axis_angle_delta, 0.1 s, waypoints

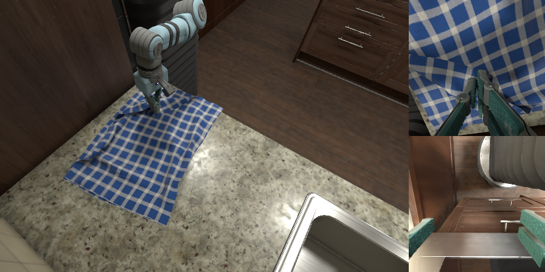R 223 -252 876, 0 0 -100, 0 100 0, 120. L 432 384 954, 2 -5 -100, 99 -14 2, 2. Camera 747 768 1527, -46 -28 -85, -57 82 3

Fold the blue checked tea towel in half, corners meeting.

right position: 0.0 0.0 0.0
left position: -1.9 -1.9 1.2; rotation: -0.31 -0.19 0.93 16.6; gripper: 0.0
